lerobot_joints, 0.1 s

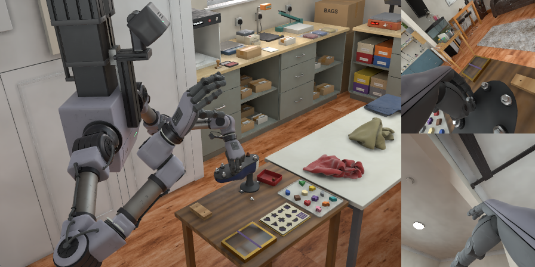R joints 14 71 139 -41 -36 125, 429 -272 830, 91 40 9, 0 -23 97, 96, tips 15 -12 123, 26 105 124, 5 106 125, -16 106 122, -40 102 103. L joints -1 43 104 74 -79 -57, 417 379 191, -1 1 -100, -41 91 1, 9, tips 16 -34 123, 22 -59 125, 5 -57 125, -12 -42 56, -28 -40 51. Torso joints 579. Base. Camera 514 -1243 1232, -13 88 -46, 99 11 -7
{"right_j1.pos": 14.2, "right_j2.pos": 71.0, "right_j3.pos": 138.6, "right_j4.pos": -40.6, "right_j5.pos": -35.6, "right_j6.pos": 124.6, "right_grip.pos": 100, "right_thumb_x.pos": 15.0, "right_thumb_y.pos": -12.1, "right_thumb_z.pos": 123.1, "right_index_x.pos": 25.9, "right_index_y.pos": 105.5, "right_index_z.pos": 124.4, "right_middle_x.pos": 5.0, "right_middle_y.pos": 106.4, "right_middle_z.pos": 125.3, "right_ring_x.pos": -16.1, "right_ring_y.pos": 106.2, "right_ring_z.pos": 121.7, "right_little_x.pos": -39.7, "right_little_y.pos": 102.0, "right_little_z.pos": 103.2, "left_j1.pos": -0.6, "left_j2.pos": 42.7, "left_j3.pos": 103.8, "left_j4.pos": 73.8, "left_j5.pos": -79.1, "left_j6.pos": -56.8, "left_grip.pos": 10, "left_thumb_x.pos": 15.5, "left_thumb_y.pos": -34.0, "left_thumb_z.pos": 123.3, "left_index_x.pos": 21.5, "left_index_y.pos": -58.9, "left_index_z.pos": 124.9, "left_middle_x.pos": 5.0, "left_middle_y.pos": -57.4, "left_middle_z.pos": 125.1, "left_ring_x.pos": -11.7, "left_ring_y.pos": -41.9, "left_ring_z.pos": 55.9, "left_little_x.pos": -27.6, "left_little_y.pos": -39.6, "left_little_z.pos": 51.1, "t1.pos": 579.1, "forward.pos": 0.0, "left.pos": 0.0, "turn_left.pos": 0.0}

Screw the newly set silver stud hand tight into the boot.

{"right_j1.pos": 14.5, "right_j2.pos": 70.3, "right_j3.pos": 138.8, "right_j4.pos": -39.8, "right_j5.pos": -35.3, "right_j6.pos": 123.4, "right_grip.pos": 100, "right_thumb_x.pos": 15.0, "right_thumb_y.pos": -12.0, "right_thumb_z.pos": 123.1, "right_index_x.pos": 25.9, "right_index_y.pos": 105.4, "right_index_z.pos": 124.4, "right_middle_x.pos": 5.0, "right_middle_y.pos": 106.3, "right_middle_z.pos": 125.3, "right_ring_x.pos": -16.1, "right_ring_y.pos": 106.2, "right_ring_z.pos": 121.8, "right_little_x.pos": -39.7, "right_little_y.pos": 102.0, "right_little_z.pos": 103.2, "left_j1.pos": 9.9, "left_j2.pos": 36.5, "left_j3.pos": 94.4, "left_j4.pos": 74.8, "left_j5.pos": -100.4, "left_j6.pos": -81.0, "left_grip.pos": 0, "left_thumb_x.pos": 17.3, "left_thumb_y.pos": -53.1, "left_thumb_z.pos": 116.1, "left_index_x.pos": 20.5, "left_index_y.pos": -48.7, "left_index_z.pos": 120.9, "left_middle_x.pos": 5.0, "left_middle_y.pos": -46.8, "left_middle_z.pos": 120.1, "left_ring_x.pos": -11.6, "left_ring_y.pos": -41.9, "left_ring_z.pos": 55.8, "left_little_x.pos": -27.4, "left_little_y.pos": -39.6, "left_little_z.pos": 51.0, "t1.pos": 579.1, "forward.pos": 0.1, "left.pos": 0.0, "turn_left.pos": 0.0}
